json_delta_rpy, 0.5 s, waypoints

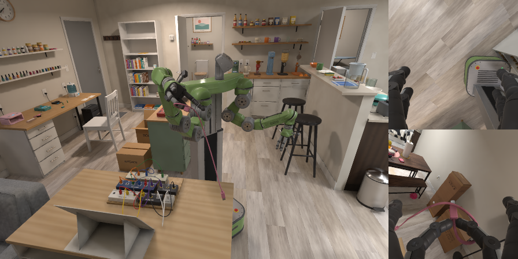R 497 -577 1522, 96 -12 -26, 6 -79 61, 126, tips 18 -83 142, 18 82 143, -18 10 145, -18 -8 143. L 363 384 941, 0 0 -100, 0 -100 0, 126, tips 18 74 147, 18 -74 147, -18 -74 147, -18 74 147. Base. Camera 1138 -990 1775, -74 51 -43, 58 81 -4

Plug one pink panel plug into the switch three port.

{"right": {"position": {"x": -2.2, "y": 4.1, "z": 77.7}, "rotation": {"roll": 31.3, "pitch": -7.5, "yaw": 7.5}, "thumb": {"thumb_x": 0.0, "thumb_y": 0.1, "thumb_z": 0.1}, "index": {"index_x": 0.0, "index_y": 0.2, "index_z": -0.1}, "middle": {"middle_x": 0.0, "middle_y": -13.4, "middle_z": -5.7}, "ring": {"ring_x": 0.0, "ring_y": 14.0, "ring_z": -6.7}}, "left": {"position": {"x": 0.0, "y": 0.0, "z": 0.1}}, "base": {"forward": -0.2, "left": -0.1, "turn_left": 0.0}}
